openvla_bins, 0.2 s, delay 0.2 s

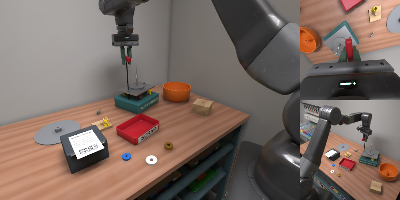R -109 -178 749, 0 91 42, -90 18 -40, 16. Base. Camera 402, 0 -91 -42

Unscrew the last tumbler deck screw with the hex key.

128 129 128 128 202 162 1 128 128 128
